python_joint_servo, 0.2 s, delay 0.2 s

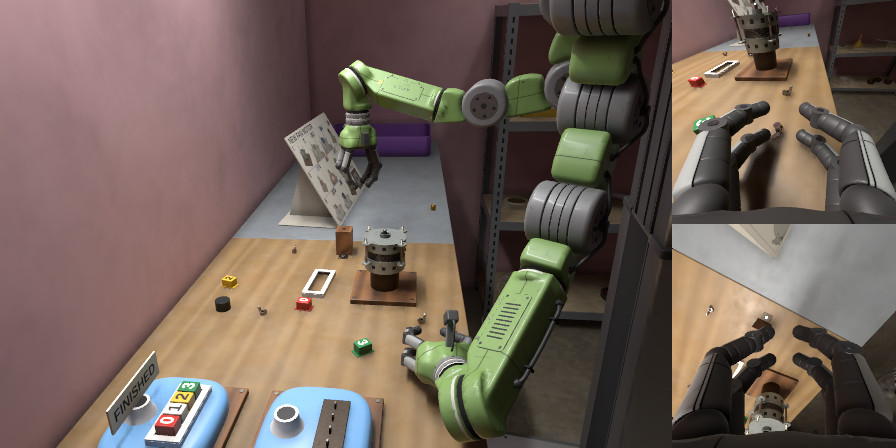R joints 5 -7 71 41 131 133 -91, 530 -237 175, 0 0 -100, -80 -60 0, 19, tips 19 -17 146, 18 18 146, -18 18 147, -18 -18 147. L joints 64 -19 39 41 160 159 58, 286 226 33, 31 -91 -29, -95 -29 -10, 32, tips 18 24 146, 18 -24 146, -18 -24 146, -18 23 147. Torso joints 803. Base. Camera 214 987 563, 28 -89 -37, -96 -28 -4
right.servo_j([0.089, -0.127, 1.246, 0.717, 2.289, 2.321, -1.587])
right.gripper.move(0.019)
right.move_thumb(0.019, -0.017, 0.146)
right.move_index(0.018, 0.018, 0.146)
right.move_middle(-0.018, 0.018, 0.147)
right.move_ring(-0.018, -0.018, 0.147)
left.servo_j([1.110, -0.337, 0.682, 0.724, 2.793, 2.778, 1.016])
left.gripper.move(0.032)
left.move_thumb(0.018, 0.024, 0.146)
left.move_index(0.018, -0.024, 0.146)
left.move_middle(-0.018, -0.024, 0.146)
left.move_ring(-0.018, 0.023, 0.147)
torso.move(0.803)
base.move(0.000, 0.000, 0.000)

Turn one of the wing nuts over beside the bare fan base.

right.move_thumb(0.019, -0.018, 0.146)
right.move_index(0.018, 0.019, 0.146)
left.servo_j([1.070, -0.392, 0.814, 0.682, 2.695, 2.869, 0.953])
left.gripper.move(0.031)
left.move_thumb(0.018, 0.023, 0.146)
left.move_index(0.018, -0.023, 0.146)
left.move_middle(-0.018, -0.023, 0.146)
left.move_ring(-0.018, 0.023, 0.146)
